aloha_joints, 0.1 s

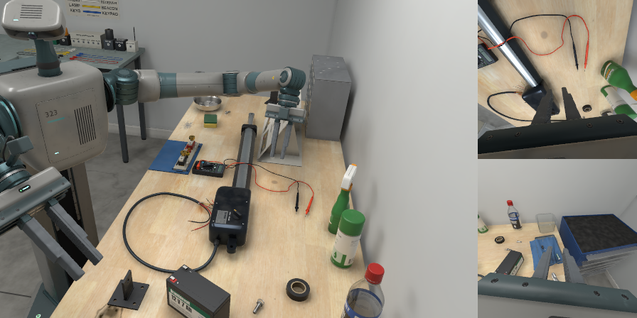R joints 121 60 -104 110 -110 56 49, 733 -323 1251, 80 15 -58, 18 -98 0, 27. L joints 76 66 -56 88 -78 94 -48, 620 446 1086, 15 -40 -91, 94 33 1, 24. Torso joints 719. Base. Camera 1175 -521 1721, -51 69 -51, 78 62 6
[1.331, 1.151, -0.975, 1.532, -1.358, 1.643, -0.836, 0.19, 2.106, 1.047, -1.809, 1.924, -1.915, 0.981, 0.854, 0.21, 0.719, 0.000, 0.000, 0.000]

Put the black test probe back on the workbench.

[1.347, 1.182, -0.973, 1.585, -1.351, 1.689, -0.805, 0.19, 2.105, 1.045, -1.810, 1.921, -1.914, 0.980, 0.853, 0.21, 0.719, 0.000, 0.000, 0.000]
